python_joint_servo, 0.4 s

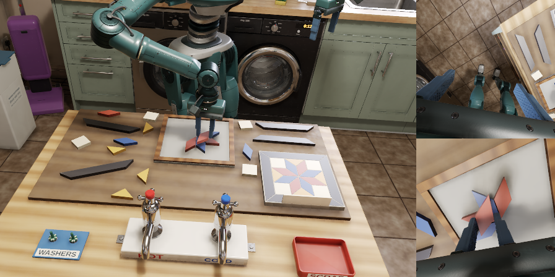R joints 43 71 -74 114 -116 70 100, 345 -334 864, 0 0 -100, -82 -57 0, 30. L joints 97 42 -89 111 97 -94 69, 416 148 1110, 0 0 -100, 0 -100 0, 110. Torso joints 490. Base. Camera 981 -984 1546, -54 57 -61, 69 72 5
right.servo_j([0.748, 1.247, -1.289, 1.985, -2.023, 1.219, 1.750])
right.gripper.move(0.030)
left.servo_j([1.701, 0.732, -1.553, 1.936, 1.699, -1.634, 1.209])
left.gripper.move(0.110)
torso.move(0.490)
base.move(0.000, 0.000, 0.000)

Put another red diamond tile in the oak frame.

right.servo_j([0.743, 1.259, -1.393, 2.181, -2.145, 1.226, 1.816])
right.gripper.move(0.026)
left.servo_j([1.704, 0.731, -1.551, 1.935, 1.702, -1.637, 1.209])
torso.move(0.488)
